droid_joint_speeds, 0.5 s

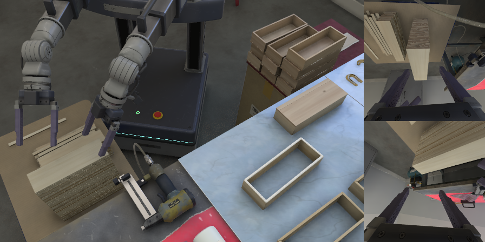R joints -1 49 75 9 -40 -11, 755 -141 328, 76 10 -64, -13 99 0, 80. L joints -9 83 78 20 -62 -38, 701 -8 281, 41 -37 -84, 67 74 0, 80. Torso joints 461. Camera 1214 327 1113, -60 -10 -80, -16 99 0

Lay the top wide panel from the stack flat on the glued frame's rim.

[0.08, 0.006, 0.005, -0.09, -0.05, 0.12, 0.00, -0.15, 0.054, 0.054, -0.23, -0.29, 0.10, 0.00, 0.000]
